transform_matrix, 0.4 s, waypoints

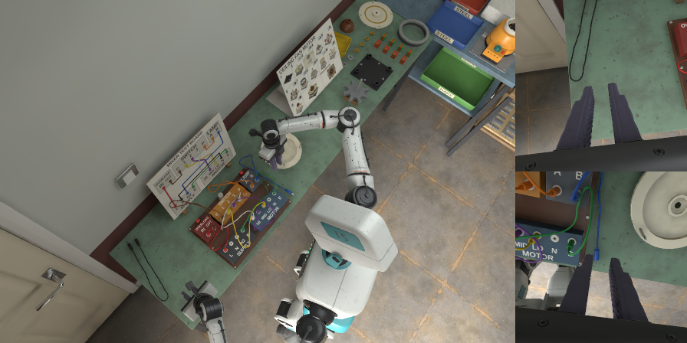R 396 -344 184, -23 5 -97, -21 -98 0, 23. L 491 281 212, 49 -13 -86, -25 -97 0, 20. Base. Camera 245 379 1825, 12 -37 -92, -91 -41 5
right matrix: 0.949 -0.209 -0.234 0.396 -0.203 -0.978 0.049 -0.344 -0.239 0.001 -0.971 0.184; gripper: 0.023
left matrix: 0.835 -0.252 0.490 0.491 -0.218 -0.968 -0.126 0.281 0.506 -0.002 -0.863 0.212; gripper: 0.020
base: 0.000 0.000 0.000

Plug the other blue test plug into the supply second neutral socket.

right matrix: 0.751 -0.211 -0.626 0.343 -0.161 -0.978 0.136 -0.354 -0.640 -0.002 -0.768 0.127
left matrix: 0.835 -0.252 0.490 0.491 -0.219 -0.968 -0.126 0.281 0.506 -0.002 -0.863 0.211
